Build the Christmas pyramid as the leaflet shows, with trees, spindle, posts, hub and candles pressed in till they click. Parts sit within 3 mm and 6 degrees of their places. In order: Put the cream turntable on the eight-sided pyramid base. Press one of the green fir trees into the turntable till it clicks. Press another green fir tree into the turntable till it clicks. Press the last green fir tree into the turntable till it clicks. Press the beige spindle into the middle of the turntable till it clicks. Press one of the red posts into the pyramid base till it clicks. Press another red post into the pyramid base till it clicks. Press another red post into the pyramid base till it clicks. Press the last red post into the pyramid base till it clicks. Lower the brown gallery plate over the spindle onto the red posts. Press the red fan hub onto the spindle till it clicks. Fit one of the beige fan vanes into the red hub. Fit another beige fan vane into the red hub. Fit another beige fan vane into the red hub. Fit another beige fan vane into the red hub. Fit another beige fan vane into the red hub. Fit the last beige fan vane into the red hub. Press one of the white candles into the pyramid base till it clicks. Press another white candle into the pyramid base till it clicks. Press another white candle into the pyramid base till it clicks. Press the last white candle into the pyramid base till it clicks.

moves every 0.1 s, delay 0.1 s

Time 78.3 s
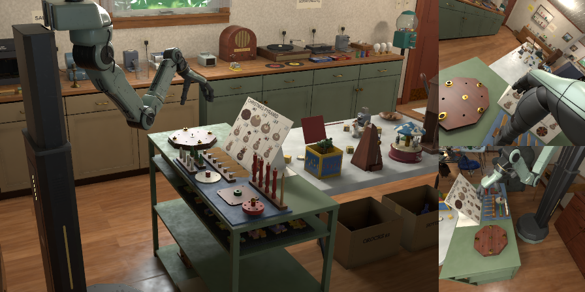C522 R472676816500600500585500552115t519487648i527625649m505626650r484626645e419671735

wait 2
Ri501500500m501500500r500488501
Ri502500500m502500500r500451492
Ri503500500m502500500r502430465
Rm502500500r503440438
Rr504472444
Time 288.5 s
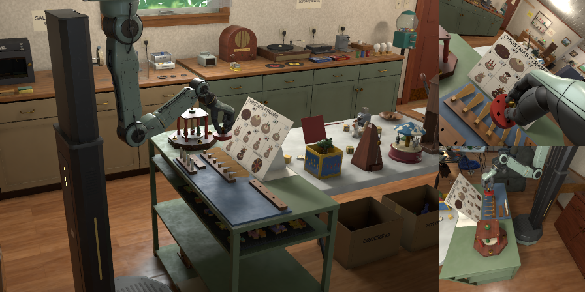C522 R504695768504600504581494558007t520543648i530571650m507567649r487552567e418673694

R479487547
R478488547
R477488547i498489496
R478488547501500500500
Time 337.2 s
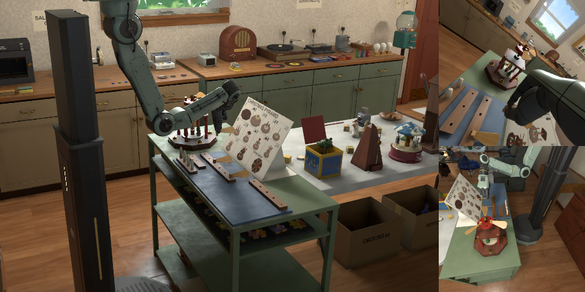C522 R500701785500600506471494596000t519543648i522568650m508554576r487552567e443667710

R500473544501506499500
R499474544501506499500
R497475545502506499500
R492478545501507499500
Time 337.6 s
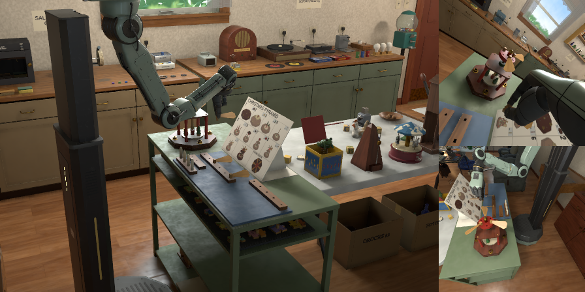C522 R500688807502600507481494598000t519543648i522568650m508554576r487552567e448663720

R488481545501507499500
R482484546501507499500t503517495
R478486545501507498500
R475489543501506498500
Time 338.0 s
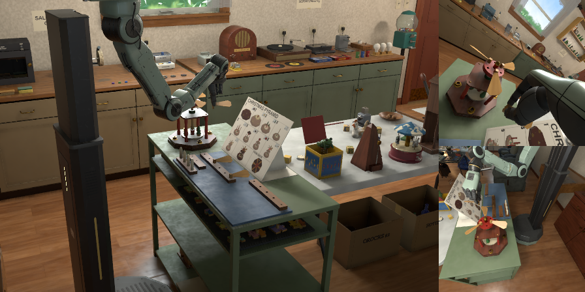C522 R493680827503600507491493599000t520543649i522568650m508554576r487552567e449659731

R473492542501506499500
R471494541501506499500
R471496538501505499500
R475498531501504499500
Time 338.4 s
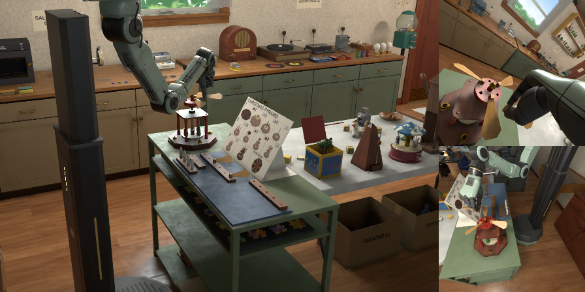C522 R481676845505600507500493600000t520543649i522568650m508554576r487552567e444655741

R481501522500503500500
R490504512501502500500
R497506504
R499505500
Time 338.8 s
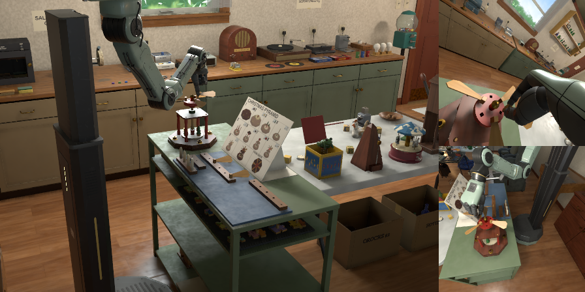C522 R474676854506600507504493600000t520543649i522568650m508554576r487552567e441653747

hold
hold
hold
hold
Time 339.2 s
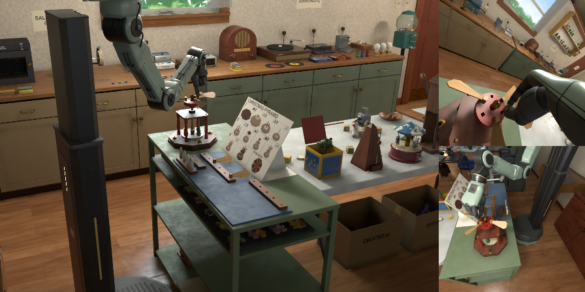C522 R473678854506600507504492600000t520543649i522568650m508554576r487552567e440654746

R501501499499500500500
R501502499
R500504500499499500500
R500505500
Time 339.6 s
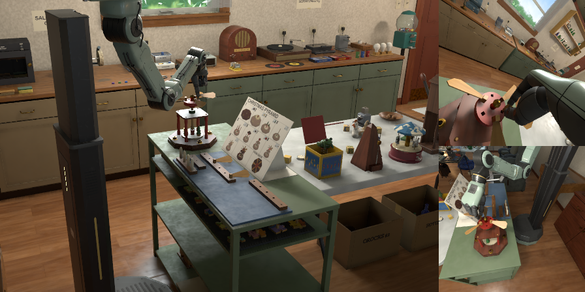C522 R474678854506600506504493600000t520543649i522568650m508554576r487552567e440654746

R500505500
R500506499
R500506500
R500505500
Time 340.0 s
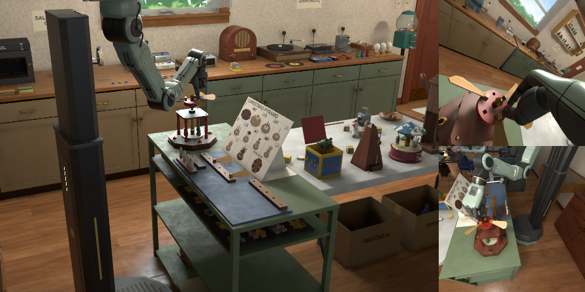C522 R474681853506600506503494600000t520543649i522568650m508554576r487552567e440654746

R500505500
R500505500
hold
hold
